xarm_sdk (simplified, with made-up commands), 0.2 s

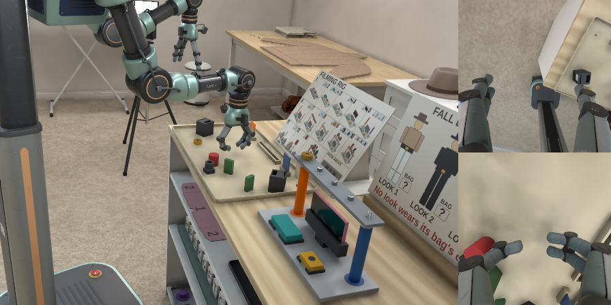R 501 -211 31, 0 0 -100, 100 2 0, 34, tips 0 -26 129, 12 25 130, -12 25 131. L 567 184 218, 0 0 -100, 0 -100 0, 126, tips 0 75 145, 12 -74 147, -12 -74 147. Base. Camera -391 -1278 643, 58 71 -41, 79 -60 8
right.set_servo_cartesian([501.0, -211.4, 31.4, -180.0, 0.2, 91.4])
right.set_gripper_position(226)
right.move_thumb(0.0, -25.6, 129.3)
right.move_index(11.5, 25.1, 130.4)
right.move_middle(-11.5, 24.9, 130.6)
left.set_servo_cartesian([566.5, 183.6, 217.6, 179.9, -0.2, 0.0])
left.set_gripper_position(850)
left.move_thumb(0.0, 75.1, 145.4)
left.move_index(11.5, -74.1, 146.5)
left.move_middle(-11.5, -74.1, 146.5)
base.move(0.0, 0.0, 0.0)

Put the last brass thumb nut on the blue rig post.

right.set_servo_cartesian([501.1, -211.3, 31.6, -180.0, 0.2, 91.3])
right.set_gripper_position(228)
right.move_index(11.5, 24.9, 130.3)
right.move_middle(-11.5, 25.0, 130.5)
left.set_servo_cartesian([567.0, 183.4, 217.5, 179.9, -0.2, 0.0])
base.move(-0.3, 1.5, 0.0)
